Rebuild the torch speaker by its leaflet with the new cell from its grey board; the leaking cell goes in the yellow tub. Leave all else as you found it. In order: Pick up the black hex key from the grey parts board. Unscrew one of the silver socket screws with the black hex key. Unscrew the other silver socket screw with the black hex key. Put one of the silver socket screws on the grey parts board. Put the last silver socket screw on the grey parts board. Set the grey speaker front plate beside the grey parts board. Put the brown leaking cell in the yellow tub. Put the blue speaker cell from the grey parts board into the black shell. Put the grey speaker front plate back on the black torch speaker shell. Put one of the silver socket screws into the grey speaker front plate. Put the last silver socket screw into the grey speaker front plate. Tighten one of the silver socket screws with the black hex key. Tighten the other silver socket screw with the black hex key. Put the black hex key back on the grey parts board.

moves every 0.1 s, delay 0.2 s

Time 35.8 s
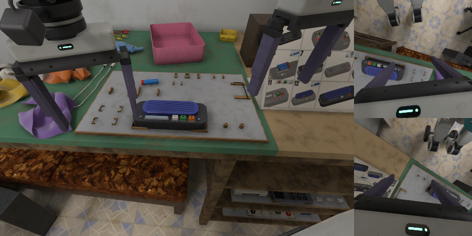C545 R556557332500600500406500466128e613496283 L460566315500600500406500466128e404520270 E481545

hold
R500498500 L500498500
R500493500e500493500 L500493500e500493500
R500486500e500486500 L500486500e500486500
R500480500e500481500 L500481500e500481500
R500476500e499478500 L500476500e501478500
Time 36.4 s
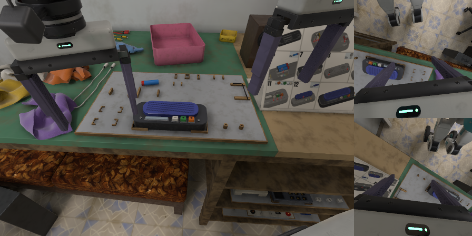C546 R556556332500600500406500466128e613497283 L460566315500600500406500466128e404521270 E481545

R500474500e499477499 L500474500e501476500
R500477500e499478500 L500477500e500478500
R500480500e500480500 L500480500e500480500
R500481500e500480500 L500481500e500480500
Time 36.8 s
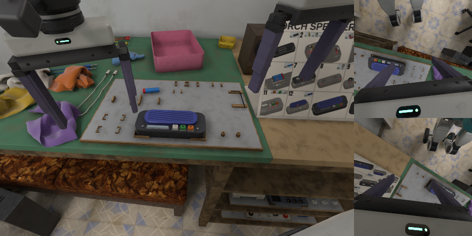C545 R556555332500600500406500466128e613496283 L460564315500600500406500466128e405520270 E481545

R500481500e500480500 L500480500e500480500
R500480500e500480500 L500480500e500480500
R500481500e500480500 L500481500e500481500
R500482500e500481500 L500482500e500481500
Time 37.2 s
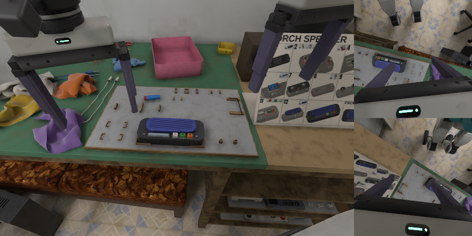C545 R556555332500600500406500466128e613496283 L460565315500600500406500466128e405520270 E481545

R500482500e500481500 L500481500e500481500
R500481500e500481500 L500481500e500481500
R500480500e500481500 L500481500e500481500
R500483500e501482501 L500484500e499483500
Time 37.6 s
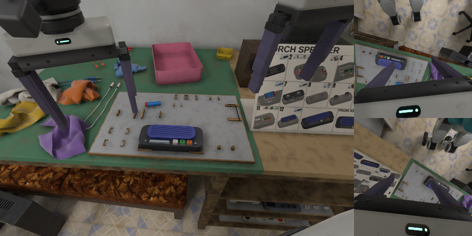C545 R556555332500600500406500466128e613496283 L460565315500600500406500466128e405520270 E481545

R500490500e502486501 L500490500e498486500
hold
L500500500
hold
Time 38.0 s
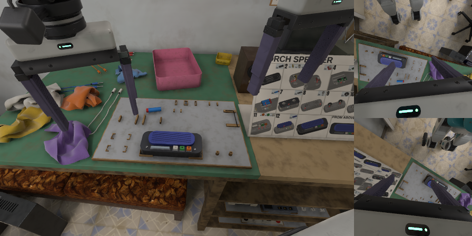C545 R556557332500600500406500466128e613496283 L460567315500600500406500466128e404521270 E481545

hold
hold
B500500498
B500500490
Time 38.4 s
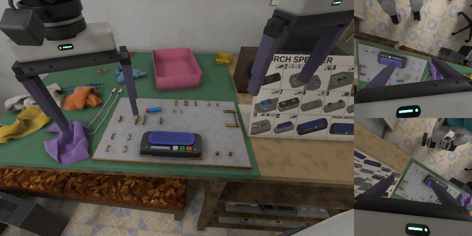C545 R556557332500600500406500466128e613496283 L460567315500600500406500466128e404520270 E481545

B500500476
B500500461
R502500499 L502500500 B500500449
B500500439
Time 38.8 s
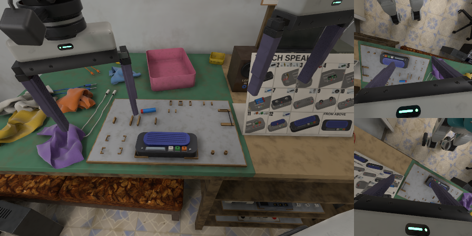C545 R556557332500600500406500466128e612496285 L460566315500600500406500466128e404520268 E481545

B500500432
B499500429
B499500429
L500499500 B500500432
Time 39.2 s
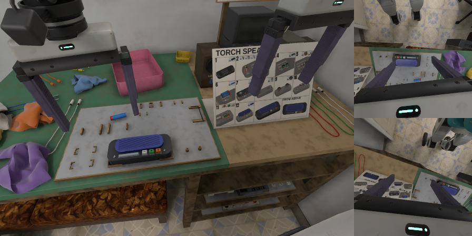C545 R557557332500600500406500466128e612496286 L461567315500600500406500466128e403520267 E481545

B500500439
B500500449
B500500461
B500500475
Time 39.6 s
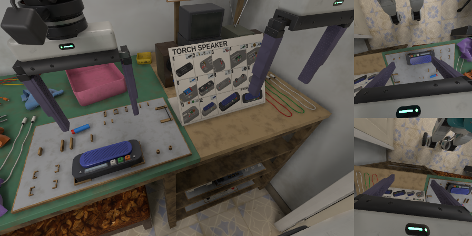C546 R557557332500600500406500466128e612496285 L461566315500600500406500466128e404520268 E481545

R499500501 L499500500 B501500490
R498500501 L498500499 B509500499
B524500500
B539500498
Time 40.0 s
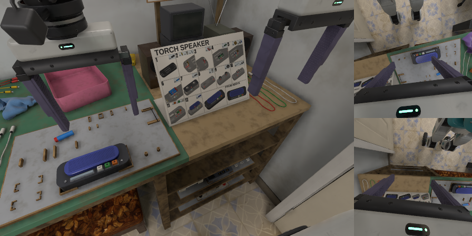C545 R556557332500600500406500466128e613496283 L461566315500600500406500466128e405520270 E481545

B549500497
B551500497
L500500500 B546500497
B535500497
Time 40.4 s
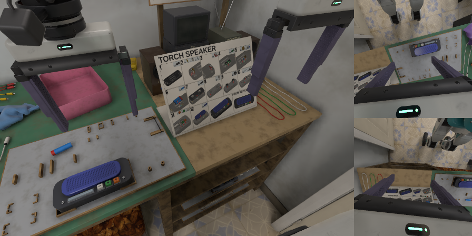C546 R556557332500600500406500466128e614496280 L460566315500600500406500466128e405520267 E481545

B520500499
B505500504
R501498497 B498500515
B498500529
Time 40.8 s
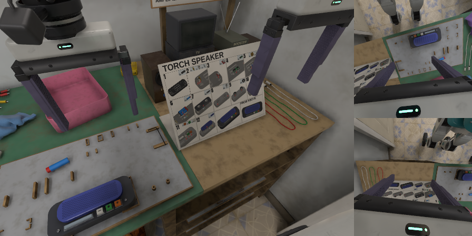C546 R556557332500600500406500466128e613496282 L460567315500600499406500466128e405520269 E481545

R498500501 B500500544
L498501501 B500500557
B500500565
B501500569
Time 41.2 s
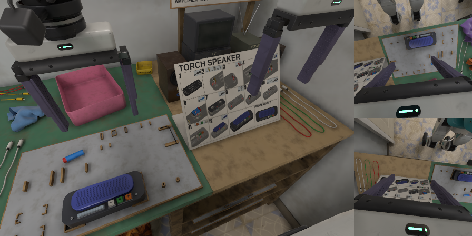C546 R556557332500600500406500466128e614496281 L460566315500600500406500466128e405520272 E481545

L500500500 B501500570
B500500567
B500500559
B500500548
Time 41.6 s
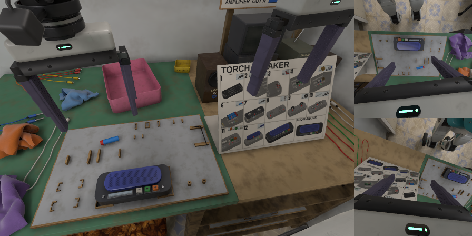C546 R556557332500600500406500466128e615496280 L460566315500600500406500466128e406520272 E481545

B500500535
B500500520
R501500500 L501500500
R502500499
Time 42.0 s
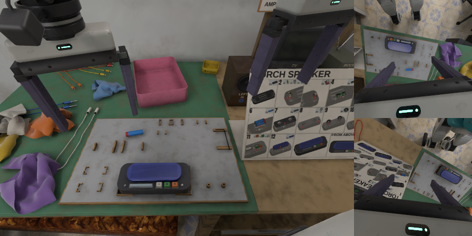C545 R556557332500600500406500466128e613496283 L460566315500600500406500466128e405520271 E481545

hold
R500500500
L500500500
hold
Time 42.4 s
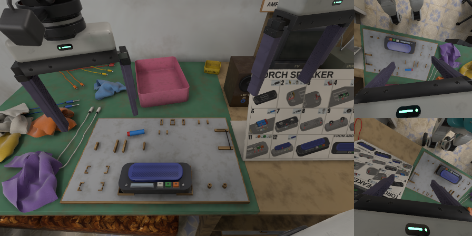C545 R556557332500600500406500466128e613496283 L460566315500600500406500466128e404520270 E481545

hold
R500504501500506500460 L502501502500496499460e499495498
R499508502500514500460 L503502503500490497460e499491497
R498513503501523500460 L505504506499483495460
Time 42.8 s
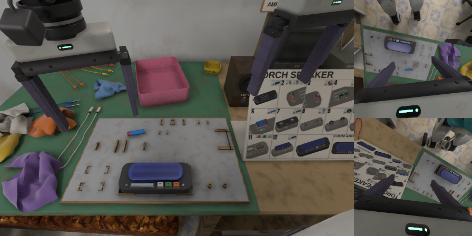C545 R556557332500600500405500467128e613496283 L461567315500600500406500466128e404520270 E481545

R497517504501529500500 L508505508499477493460
R496518505501532500500 L509507509498474493460
R497519504501533500460 L509506510498473493460
R497519504502533500460 L509506510497473492460
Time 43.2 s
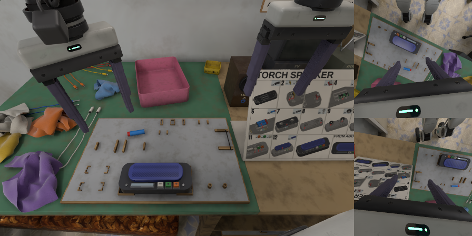C545 R555563334500600501400500504096e612495283 L463569318508600500420506441078e404519269 E481545

R497519504502533500460 L509506509496474492474
R497518504501533501460 L509506510495474492500
R497518505501532501460 L510506510495474493500
R497519505502532501468 L510506510494474493500e499504500
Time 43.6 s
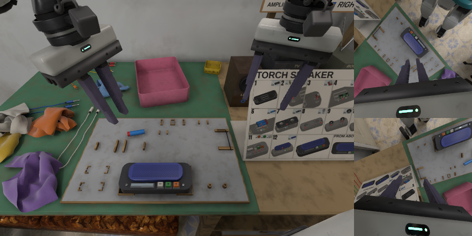C545 R554572335502600503414500552064e609492284 L467571322519598500451509413022e403522270 E481545

R497519504502533501500 L509506509493474492500
R497518504502533501500 L509505509492474492500
R497518505502533501500e494502508 L509506509492475492500e500512502
R497519505502533501500e497506510 L509506510491475492500
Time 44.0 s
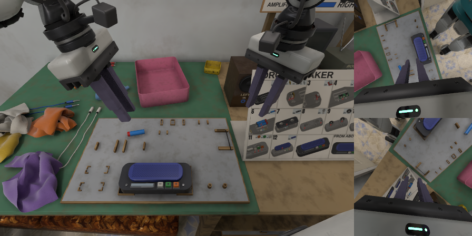C545 R553580337502600504449498586022e605489286 L471574326530595500489503401022e403525271 E481545

R497519504502533502500e499508510 L509506510490475493500
R497518504502533502500e497506510 L509505509490476493500
R497518504502533502500e498509511 L510505509489476492500
R496518505503533501500e495506510 L509505510488476492500
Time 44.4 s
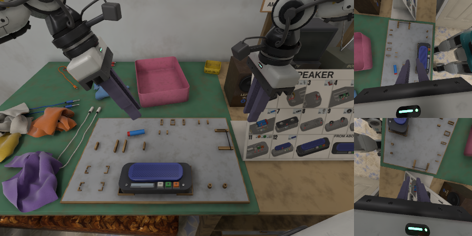C545 R551588339503600505497495600022e602490290 L475576331541591500527488404022e404529271 E481545

R497519505503533501500e495506510 L509506510487477492500
R497519505503532502500e496507510 L509505510487477493500
R497519504502532503500e498509511 L509505509486477493500
R497518504502533503500e497509511 L509506509486478493500
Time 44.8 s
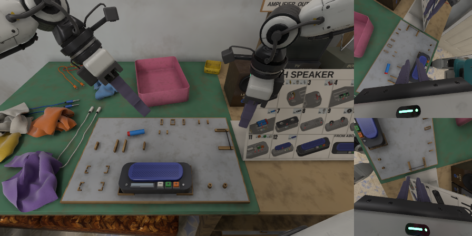C545 R550596341504600507545492589022e600493295 L479578335552586500555466424022e405532272 E481545

R497518505503533502500e497511511 L508506510485478492500
R497518505503533502500e496511511 L509505510484478492500
R497519504503533503500e493507510 L509505509484479493500
R496519504503533503500e493508510 L509504509484480493500
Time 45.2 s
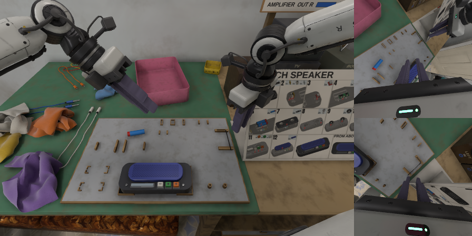C545 R549604343505600508582491557022e598497300 L483581339561579500571445456022e406536274 E481545

R497518504503531503500e496511510 L508504509484481493500
R498514504502525502500e497507507 L506503508487486494500
R499509502501518502500 L504502504491491496500
R499505501501509501500 L502502502
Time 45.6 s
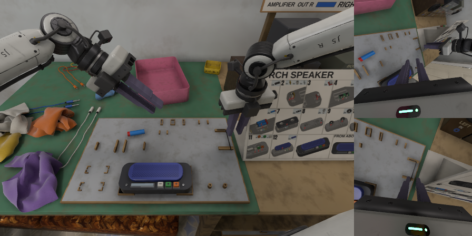C545 R547612345505599510599494513022e596501305 L487583343569572500572431493022e408539275 E481545

R500501500501503500500
R500500500 L500500500500500500500
hold
R500500500
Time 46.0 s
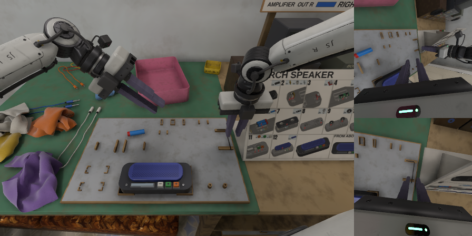C545 R547614345505599511600495500022e594502306 L488583344571571500571429500022e409540275 E481545

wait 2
R500506501500500500492
R500514503
R500523505
R500529506
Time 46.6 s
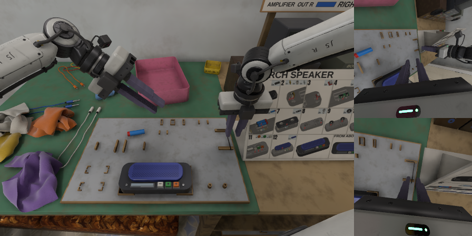C545 R547615346505599511600495500022e594502307 L487583344571571500571429501022e409540275 E481545

R500525505
R501517503
R501510501
R500505500
